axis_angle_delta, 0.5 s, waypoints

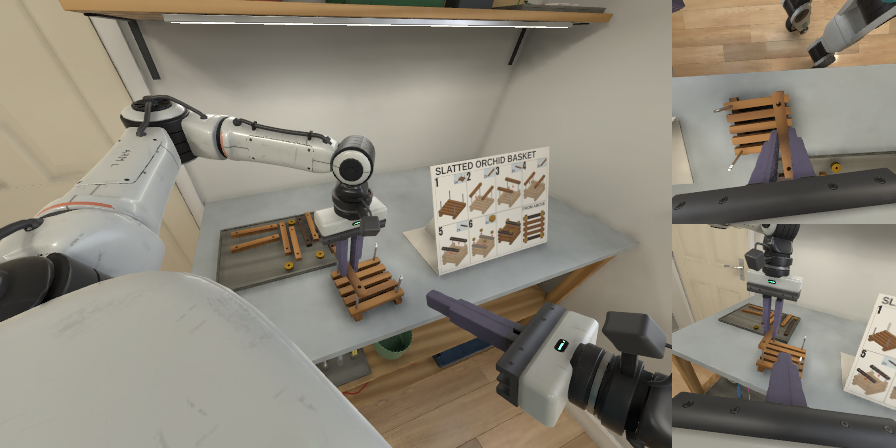R 395 75 181, 19 89 -42, 98 -21 0, 0. L 390 261 113, 0 0 -100, -92 40 0, 17. Base. Head 43 40. Camera 132 58 518, 56 52 -64, 68 -73 0

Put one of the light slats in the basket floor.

right position: 0.0 0.0 0.0
left position: -0.1 0.0 -1.2; gripper: 0.0
base: 0.0 0.0 0.0
